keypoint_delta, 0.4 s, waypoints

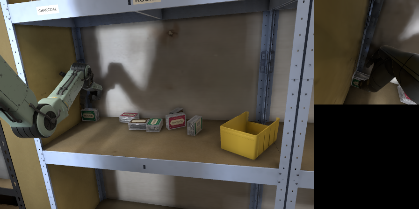R -384 299 1101, -33 92 23, 33 -12 94, 32, tips 20 21 149, 20 92 150, 8 52 90, -13 48 80. Camera 397, -2 29 96, 100 6 0

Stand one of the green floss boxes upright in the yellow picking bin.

R500503502497501498500499506t499500500i500500500m500500500r500501500
